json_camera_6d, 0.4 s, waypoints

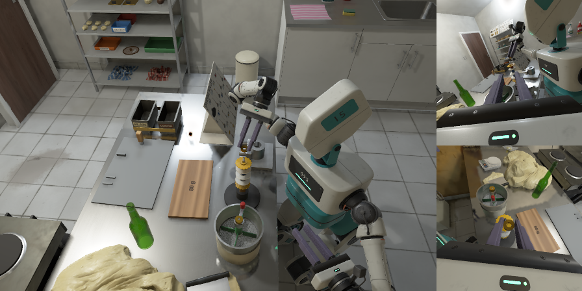R 107 4 1234, -34 93 12, -85 -36 37, 31. L 261 269 954, -40 -60 69, 91 -18 37, 32. Base. Camera 1210, -3 -69 -72
{"right": {"position": [0.107, 0.004, 1.234], "rotation": [-0.391, -0.030, -0.920, -0.853, -0.363, 0.374], "gripper": 0.031}, "left": {"position": [0.261, 0.269, 0.954], "rotation": [0.102, -0.780, -0.618, 0.910, -0.177, 0.374], "gripper": 0.032}, "base": [0.000, 0.000, 0.000]}

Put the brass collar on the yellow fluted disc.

{"right": {"position": [0.118, 0.007, 1.234], "rotation": [-0.376, -0.020, -0.926, -0.870, -0.336, 0.361], "gripper": 0.000}, "left": {"position": [0.261, 0.269, 0.954], "rotation": [0.102, -0.780, -0.617, 0.909, -0.179, 0.376], "gripper": 0.032}, "base": [0.000, 0.000, 0.000]}
